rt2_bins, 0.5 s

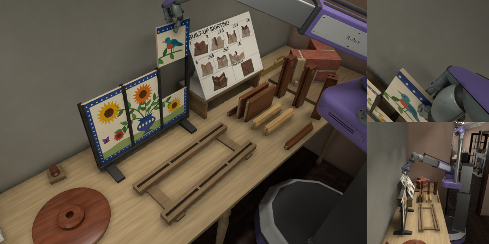R 490 630 484, -6 0 -100, 89 45 -6, 3, tips 17 35 122, 23 55 121, 2 52 121, -8 29 71, -16 29 62. Base. Camera -403 978 904, 68 -30 -68, -40 -92 0

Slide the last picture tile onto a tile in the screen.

0 128 128 137 128 128 128 255 128 128 128 128 128 128 128 128 128 128 128 128 128 128 128 128 128 128
